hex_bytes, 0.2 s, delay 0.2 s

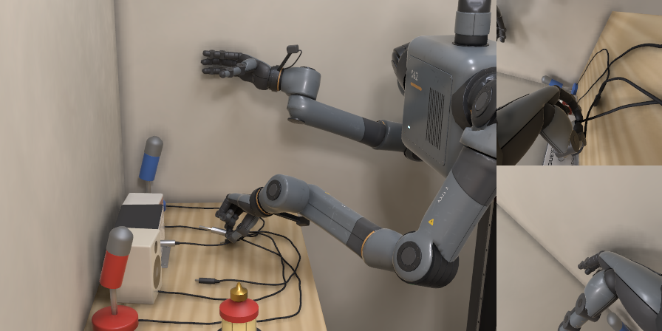R -79 343 1755, -92 -3 -39, -38 -16 91, 96, tips 17 -13 122, 29 106 124, 6 107 125, -18 107 121. L -52 687 1522, -58 81 2, 30 23 -93, 0, tips 17 -36 108, 25 -54 109, 6 -44 66, -13 -42 59. Camera 735, 0 32 95, 100 0 0

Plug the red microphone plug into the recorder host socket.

8008008008008008000008008008008008008008008008008008008006C092787678F8BD7D0FF7800800800800800800800800800800800800
